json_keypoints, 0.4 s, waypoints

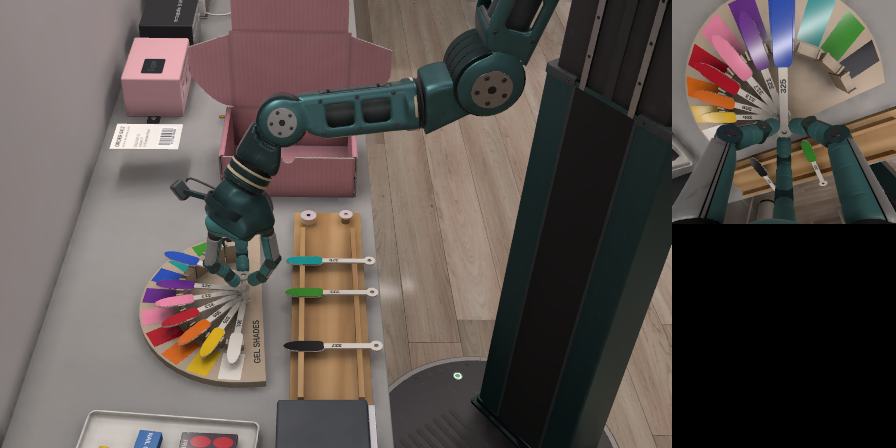R 446 -163 69, 0 0 -100, -100 -4 0, 14, tips 0 -15 152, 14 8 152, -13 8 152. Base. Camera 869 624 897, -46 -62 -64, -82 58 3
{"arm": {"points": [445.9, -163.3, 189.0, 463.0, -162.5, 69.0, 429.1, -163.8, 69.0], "thumb": [0.0, -14.9, 152.4], "index": [13.5, 7.8, 152.2], "middle": [-13.2, 7.6, 152.4]}, "base": [0.0, 0.0, 0.000]}

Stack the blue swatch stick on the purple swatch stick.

{"arm": {"points": [445.8, -163.2, 175.0, 455.9, -162.7, 55.0, 436.0, -163.5, 54.9], "thumb": [0.0, -12.1, 151.1], "index": [10.0, 6.1, 150.6], "middle": [-9.9, 6.0, 150.8]}}
